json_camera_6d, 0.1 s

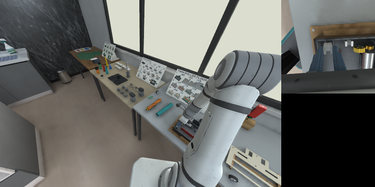R 297 238 720, -17 73 67, 71 -38 59, 17. Base. Camera 735, 0 -75 -66
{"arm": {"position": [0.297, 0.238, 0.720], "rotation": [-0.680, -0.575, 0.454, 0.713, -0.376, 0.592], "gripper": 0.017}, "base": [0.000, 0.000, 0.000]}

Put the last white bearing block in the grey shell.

{"arm": {"position": [0.297, 0.247, 0.727], "rotation": [-0.679, -0.575, 0.455, 0.715, -0.379, 0.588], "gripper": 0.009}, "base": [0.000, 0.000, 0.000]}
